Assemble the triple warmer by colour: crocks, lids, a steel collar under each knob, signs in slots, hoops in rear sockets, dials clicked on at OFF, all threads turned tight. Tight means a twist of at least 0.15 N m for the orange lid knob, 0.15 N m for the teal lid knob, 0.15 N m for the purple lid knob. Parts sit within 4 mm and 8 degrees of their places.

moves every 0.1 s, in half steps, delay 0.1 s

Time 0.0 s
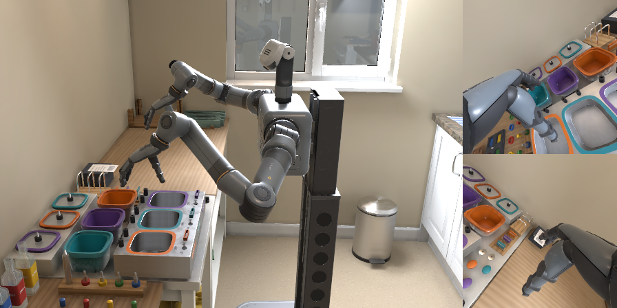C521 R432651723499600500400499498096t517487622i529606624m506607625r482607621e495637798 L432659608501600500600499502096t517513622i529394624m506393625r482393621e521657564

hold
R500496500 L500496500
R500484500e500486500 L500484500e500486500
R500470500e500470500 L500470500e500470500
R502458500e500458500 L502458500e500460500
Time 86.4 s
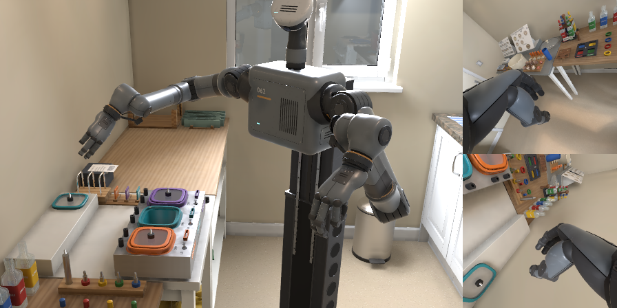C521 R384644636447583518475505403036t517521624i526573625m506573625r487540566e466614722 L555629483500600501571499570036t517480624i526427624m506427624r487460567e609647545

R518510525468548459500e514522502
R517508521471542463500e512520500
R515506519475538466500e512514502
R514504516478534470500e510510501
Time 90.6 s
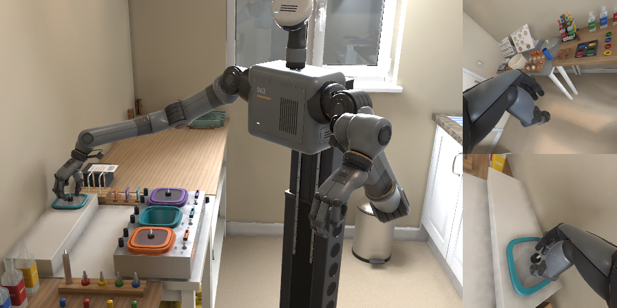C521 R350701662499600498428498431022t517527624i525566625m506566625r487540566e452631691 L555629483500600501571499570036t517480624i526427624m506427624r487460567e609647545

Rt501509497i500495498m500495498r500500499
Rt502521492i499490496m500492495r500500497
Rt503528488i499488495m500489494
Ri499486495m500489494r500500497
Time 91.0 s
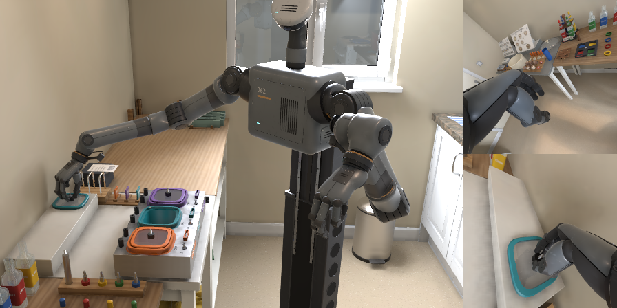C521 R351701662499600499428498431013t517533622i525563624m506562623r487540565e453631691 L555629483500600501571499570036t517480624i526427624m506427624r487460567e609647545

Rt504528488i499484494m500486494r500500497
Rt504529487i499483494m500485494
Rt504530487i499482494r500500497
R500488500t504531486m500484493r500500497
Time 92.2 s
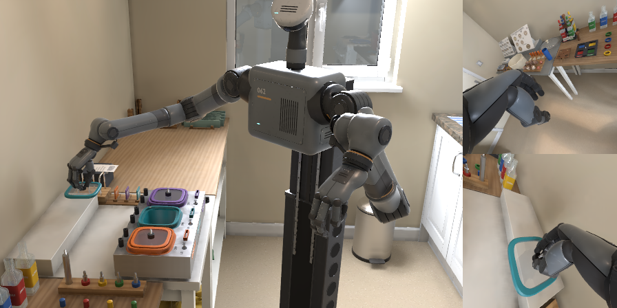C521 R374684651498600499427498432012t517533622i525562624m506561624r487542557e469630715 L555629483500600501571499570036t517480624i526427624m506427624r487460567e609647545

R598482454498502498500t504530487m500485493
R598486454498502498500t504529487
R600488452i499483494
R600490454500502500500
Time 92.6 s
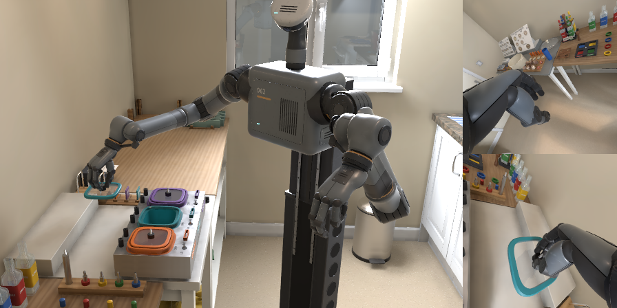C521 R393681642498600498426498433012t517533623i525562624m506561624r486543556e479633721 L555629483500600501571499570036t517480624i526427624m506427624r487460567e609647545

R600494454
R600498452500502498500
R598500454500502498500
R598504454t504528488i499484494m500486493
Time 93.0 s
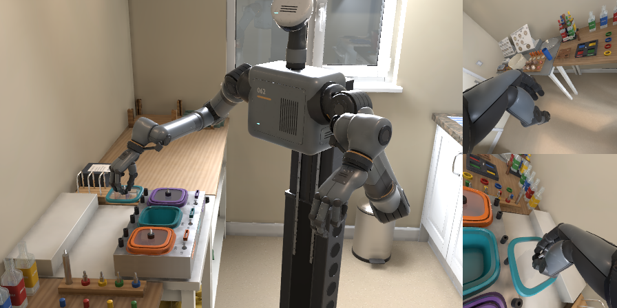C521 R415679632498600498424498435012t517533623i525562625m506561624r486543556e489637722 L555629483500600501571499570036t517480624i526427624m506427624r487460567e609647545

R598510454500502498500
R591516457
R580526464500502500500
R559530472
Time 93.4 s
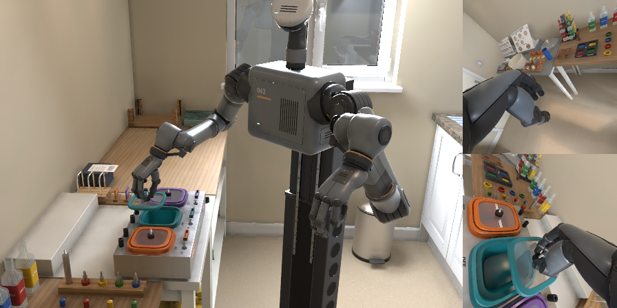C521 R437683622498600499423498436012t517533623i525562625m506561624r486543556e497643719 L556629483500600501571499570036t517480624i526427624m506427624r487460567e609647545

R533526485
R513518494t504527489
hold
hold
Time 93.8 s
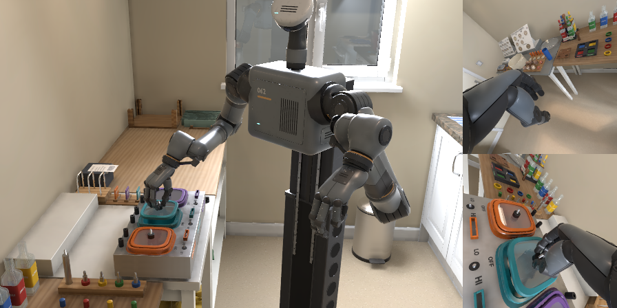C521 R442687620499600499423498436012t517533623i525562625m506561624r486543556e500645718 L555629483500600501571499570036t517480624i526427624m506427624r487460567e609647545

hold
hold
hold
hold
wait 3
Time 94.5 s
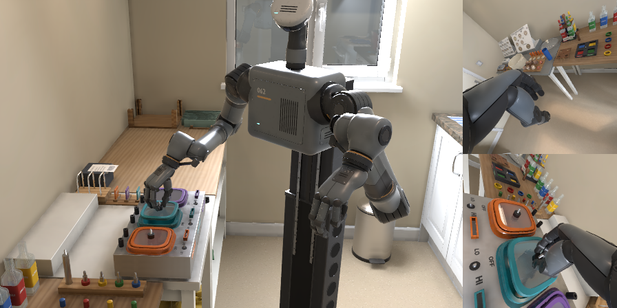C521 R441687620499600498423498436012t517533623i525562625m506561624r486543556e500645718 L555629483500600501571499570036t517480624i526427624m506427624r487460567e609647545

R500506500496496501500
R500512502493492503500
R502518502
R502522500498496502500
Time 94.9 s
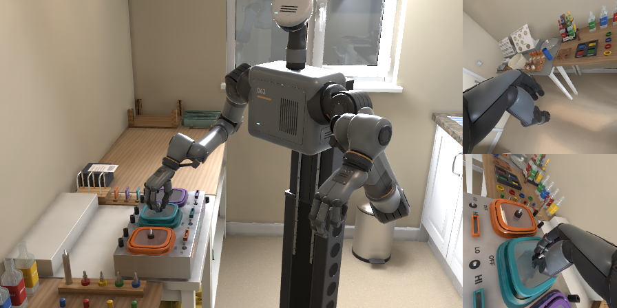C521 R441689620497600496425495433012t517533623i525562625m506561624r486543556e501644719 L555629483500600501571499570036t517480624i526427624m506427624r487460567e609647545

R500520500
R500514500t503521492i499488495m500490495
Rt501507498i500496499m500496499
Rt500499500i500501500m500501500
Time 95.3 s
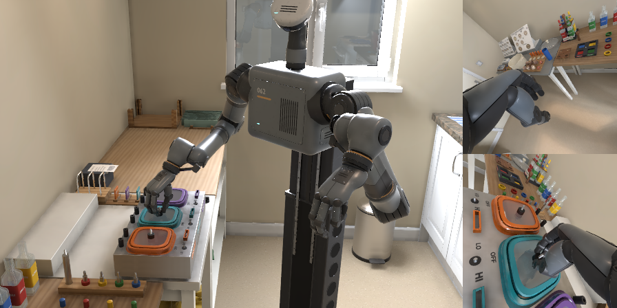C521 R441692620497600495426494433013t517533623i525563625m506562624r486543556e502644719 L556629483500600501571499570036t517480624i526427624m506427624r487460567e609647545

Ri500501500m500501500
Rt500498500i500502500m500502500
Rt500498500i500502500m500502500
Rt500494500i501505500m500506500r500499502
Rt500488500i501509500m500511500r500499505
Rt500486501i501507500m500508500r500499505
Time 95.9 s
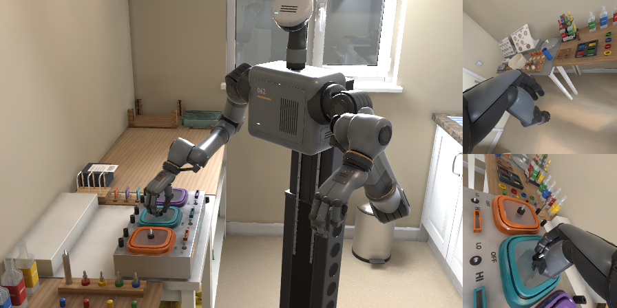C521 R442692620497600495426494433025t517527623i526569625m506569624r487542558e502644719 L556629483500600501571499570036t517480624i526427624m506427624r487460567e609647545

Rt500487501r500499505
Rt500491501r500499505
Rr500499504
Rr500499504
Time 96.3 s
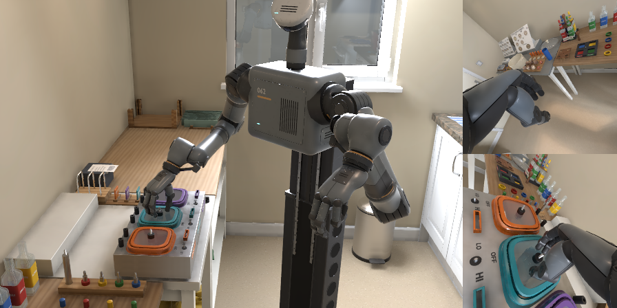C521 R441692620497600495426495433040t517517623i526573625m506573624r487541564e502644719 L556629483500600501571499570036t517480624i526427624m506427624r487460567e609647545

hold
Rt500499500
hold
Rt500500501
R500500500t500501500
R500480500
R498458502t500502500
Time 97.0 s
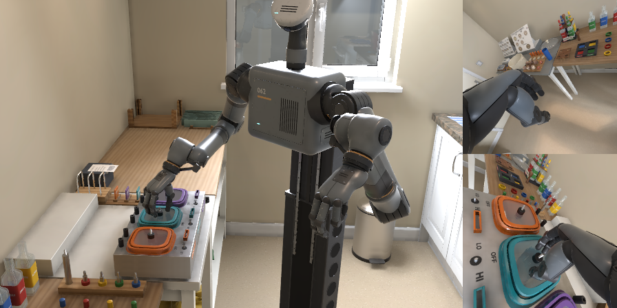C521 R442692620497600495426495433039t517517624i526573625m506573624r487540567e502644719 L556629483500600501571499570036t517480624i526427624m506427624r487460567e609647545

R491442507t500502500
R480440513t500502500
R453456529t500502500
R426478546
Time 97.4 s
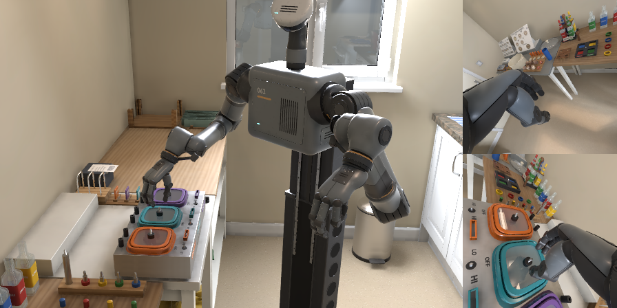C521 R438680622497600495426494433037t517519624i526573625m506573624r487540567e498640722 L556629483500600501571499570036t517480624i526427624m506427624r487460567e609647545

R413492554
R413500556
R422500551
R433498544
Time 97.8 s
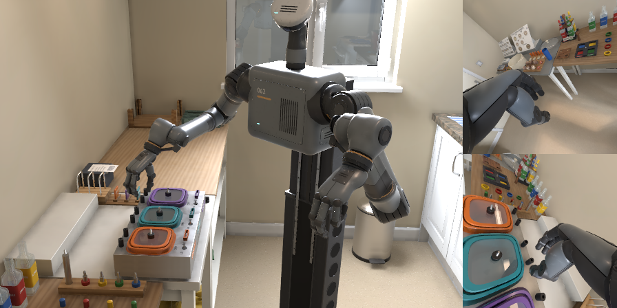C521 R420679633497600495426495432036t517521624i526573625m506573624r487540567e492634726 L555629483500600501571499570036t517480624i526427624m506427624r487460567e609647545

R453498531
R473500516
R489500508
hold
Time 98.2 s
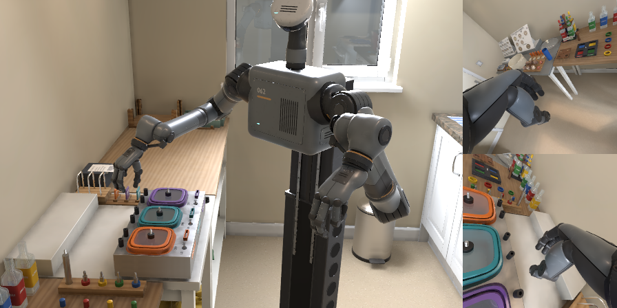C521 R411678639497600495426495432036t517521624i526573625m506573624r487540567e489632726 L555629483500600501571499570036t517480624i526427624m506427624r487460567e609647545

hold
hold
Rt499499500i500501500m500499500
Rt500492501i501509502m500491496
Rt500480501i502521502m500479480
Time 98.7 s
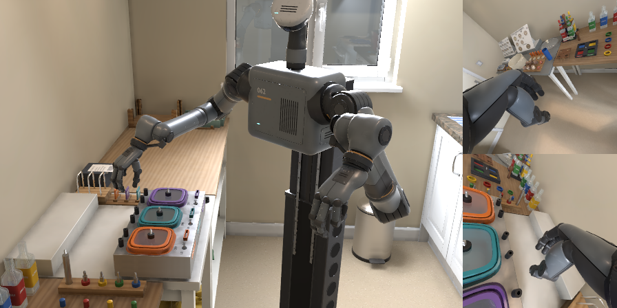C521 R411679639497600495426495433038t517519624i526575625m506571624r487540567e490632726 L555629483500600501571499570036t517480624i526427624m506427624r487460567e609647545

Rt500472499i502525500m500473462
Rt500474497i502523497m500480457
Rm500492472
Rm500498490
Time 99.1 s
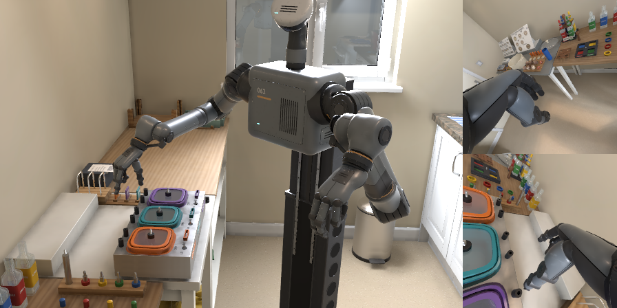C521 R411679639497600495426495433069t517489622i529605624m506544578r487540567e490632726 L555629483500600501571499570036t517480624i526427624m506427624r487460567e609647545

Rm500500496
hold
hold
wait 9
R502490510500502500500t500507502i500498501
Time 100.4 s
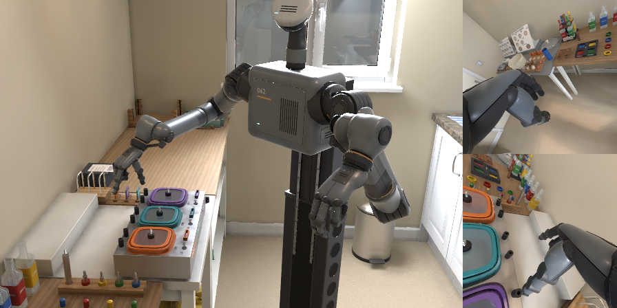C521 R411679639497600495426495433071t517487622i529605624m506544575r487540567e490632726 L555629483500600501571499570036t517480624i526427624m506427624r487460567e609647545

R505482521498504498500t500514502i499493501
R507486531499506496500t500517499i499489501
R510496538499506496500t500513495i499489500
R510502540497506495500t500511490i499492499
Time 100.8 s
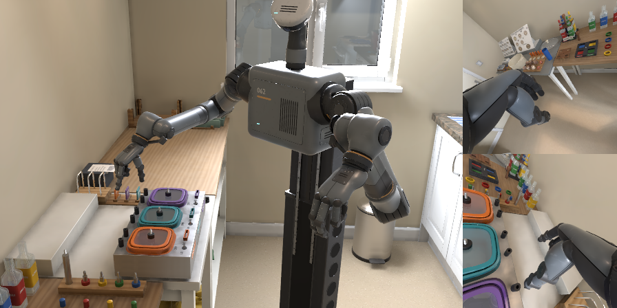C521 R413676646499600494424496435048t517504622i528594626m506544575r487540567e494629729 L556629483500600501571499570036t517480624i526427624m506427624r487460567e609647545

R510506540496506497500t500512486i499492493
R508508538496506497500t500511489i499489487
R508510538499506496500t500508493i499488485
R510512538499506496500t500502498i499490490
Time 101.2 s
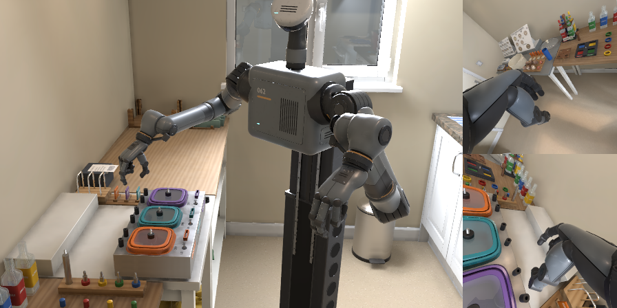C521 R415677653501600492421496439030t517516609i527582616m506544575r487540567e501627732 L555629483500600501571499570036t517480624i526427624m506427624r487460567e609647545

R510514540497506495500t500504499i500499501
R508516538497506495500t501512497i499492500m500500498r500500498
R508516538498506498500t500501500i500499498m500500499r500499500
R509518536498506498500i500500496m500500501r500500501
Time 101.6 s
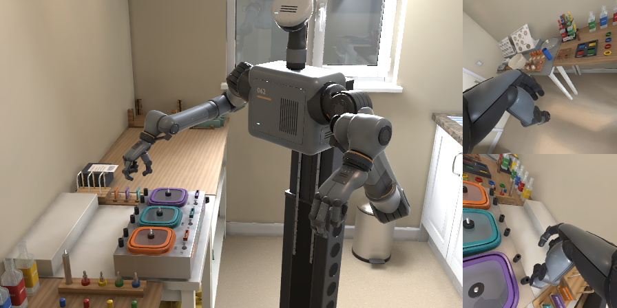C521 R417681662504599490418497443016t518525606i526572611m506544574r487540566e507625734 L555629483500600501571499570036t517480624i526427624m506427624r487460567e609647545

R509518536499506496500i500501498m500500501r500500501
R509520536497506495500
R509522536497504495500
R509522534499504496500
